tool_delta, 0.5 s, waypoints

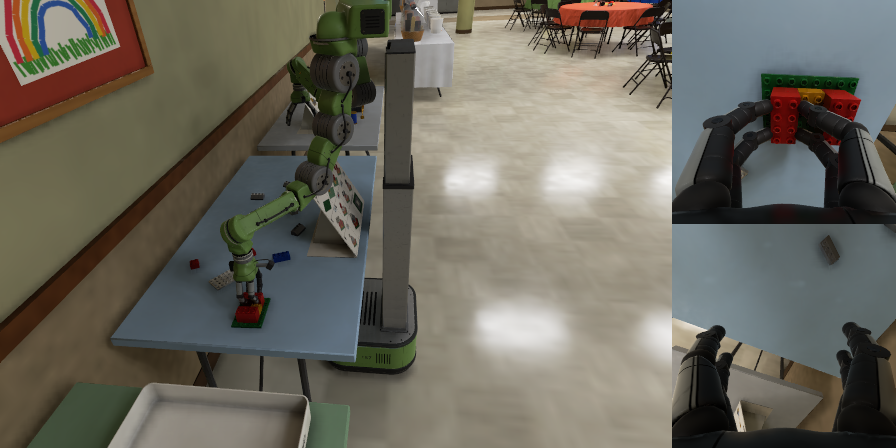R -205 637 1964, 0 100 0, -95 0 -31, 126, tips 18 -74 147, 18 74 147, -18 74 147, -18 -74 147. L -320 873 954, 0 100 0, -7 0 -100, 25, tips 18 21 146, 18 -20 146, -18 -20 145, -18 21 146. Base. Camera 1680, -3 54 84, 100 6 0

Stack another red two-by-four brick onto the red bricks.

R500500500m500500500r500500500 L501499498500500500502t500502500i500499500m500498500r500502500 B500500500
